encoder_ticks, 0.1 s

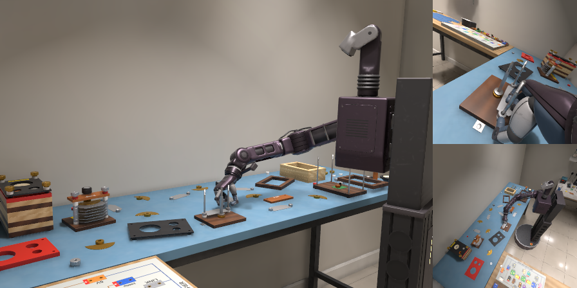R joints 67 4 -88 70 97 -46 -15, 440 195 31, -30 14 -94, 26 96 6, 18, tips 14 18 91, 14 61 91, 5 37 61, -8 34 54, -17 32 49. Torso joints 645. Base. Camera -372 1250 455, 63 -76 -15, -77 -64 1
2809,2091,1042,2845,3151,1529,1872,18,14,18,91,14,61,91,5,37,61,-8,34,54,-17,32,49,645,0,0,2048

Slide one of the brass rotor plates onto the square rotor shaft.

2868,2105,1039,2896,3168,1514,1929,16,14,20,90,14,60,92,5,37,61,-8,34,55,-17,33,50,646,0,0,2048
